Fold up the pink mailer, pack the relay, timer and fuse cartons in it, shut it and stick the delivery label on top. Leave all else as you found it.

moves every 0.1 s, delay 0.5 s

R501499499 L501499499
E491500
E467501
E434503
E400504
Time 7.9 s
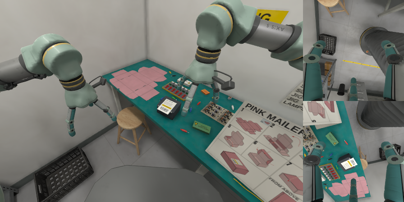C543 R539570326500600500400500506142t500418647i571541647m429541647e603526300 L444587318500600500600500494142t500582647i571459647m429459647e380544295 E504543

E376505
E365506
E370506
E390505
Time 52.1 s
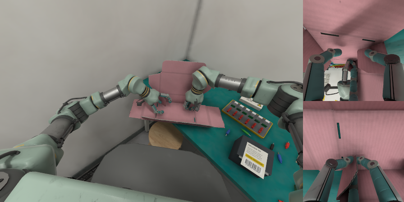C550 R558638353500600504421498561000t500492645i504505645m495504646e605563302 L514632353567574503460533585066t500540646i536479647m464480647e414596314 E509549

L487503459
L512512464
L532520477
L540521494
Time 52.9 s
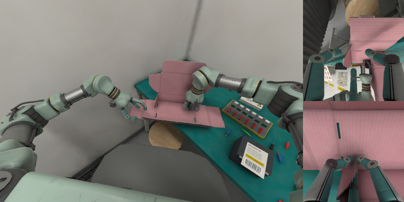C550 R558638353500600504421498561000t500492645i504505645m495504646e605563302 L486628337567574492474533591066t500541647i536479647m464480647e392591301 E509549

L529489532
L537492520
L543497506i498502500
L541502492i497502500
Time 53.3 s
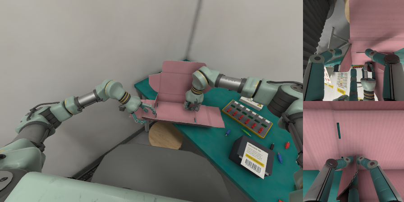C550 R558638353500600504421498561000t500492645i504505645m495504646e605563302 L497632340567574491474534591066t500541647i536479647m464480647e402594307 E509549

L536505481i496502500
L525506480
L514505486500500500500
L504494498i499498500
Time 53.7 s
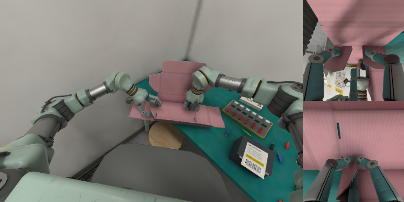C550 R558638353500600504421498562000t500492645i504505645m495504646e605563302 L507629349567574491475534591068t500541647i538478647m464480647e413593315 E509549

L497479508
L495460511
L496445509i501498500
L498448504
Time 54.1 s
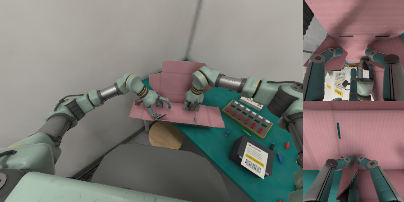C550 R558638353500600504421498561000t500492645i504505645m495504646e605563302 L518631343567574491474534591065t500541647i535482647m464480647e419596316 E509549

L499466501i502499500
R500518498
L500497501
hold
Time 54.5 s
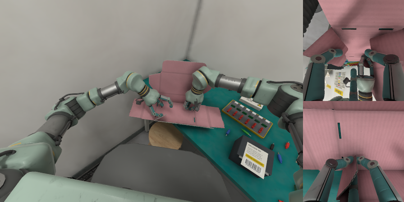C550 R558639353500600503421498561000t500492645i504505645m495504646e604564302 L518623345566574491474533591065t500541647i534480646m464480647e418590318 E509549

hold
hold
hold
hold
